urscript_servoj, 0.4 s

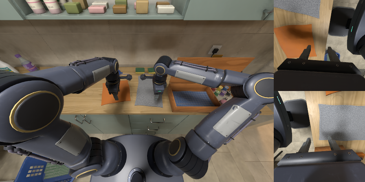R joints 30 36 76 106 -49 85 -29, 387 -117 170, 0 1 -100, 100 -1 0, 61. L joints -69 25 -58 107 1 64 -78, 386 126 170, -1 0 -100, -100 1 1, 58. Torso joints 505. Base. Head 0 53. Camera 46 -1 651, 61 0 -80, 0 -100 0
servoj([0.5246, 0.6365, 1.3196, 1.8570, -0.8470, 1.4918, -0.5009]) # right
rq_move(114) # right
servoj([-1.1967, 0.4288, -1.0085, 1.8623, 0.0184, 1.1241, -1.3699]) # left
rq_move(120) # left
set_torso([0.505])
set_base([0.000, 0.000, 0.0000])
set_head([0.0015, 0.9188])

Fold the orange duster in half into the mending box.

servoj([0.3209, 0.7662, 1.1949, 1.7235, -0.9210, 1.5094, -0.4863]) # right
servoj([-1.0410, 0.4728, -0.9904, 1.8131, 0.0432, 1.0913, -1.4606]) # left
set_base([0.000, 0.000, -0.0001])
